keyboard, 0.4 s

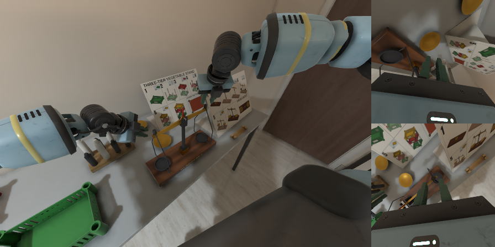R 88 260 441, -8 91 41, 99 1 17, 28. L -183 395 389, 37 79 50, -2 -53 85, 15. Base. Camera 549, 0 66 75, 100 0 0

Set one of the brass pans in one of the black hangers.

L> a3 f71 w1 i20 e17 j5
